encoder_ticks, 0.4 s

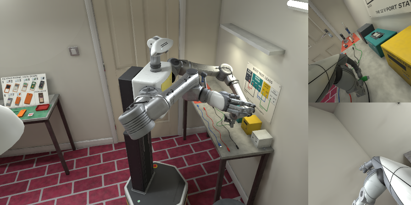R joints 95 96 -59 143 -138 83 -16, 552 -278 1397, 89 42 -20, 44 -89 12, 104, tips 9 -10 133, 25 112 135, 7 113 135, -11 113 131. L joints 70 43 -92 83 -102 102 -4, 532 255 858, 2 5 -100, 48 -88 -4, 0, tips 18 -42 123, 24 -61 122, 7 -49 68, -11 -46 60. Torso joints 790. Base. Camera 487 -1120 1894, -32 78 -53, 94 35 -5
3134,3140,1374,3675,475,2995,1860,104,9,-10,133,25,112,135,7,113,135,-11,113,131,2848,2535,1003,2992,884,3207,2005,0,18,-42,123,24,-61,122,7,-49,68,-11,-46,60,790,0,0,2048

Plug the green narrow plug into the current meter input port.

3134,3139,1374,3675,475,2995,1860,104,9,-10,133,25,112,135,7,113,135,-11,113,131,2840,2540,1008,2979,896,3208,2019,0,21,-62,112,22,-47,115,7,-49,68,-11,-46,60,791,0,0,2048
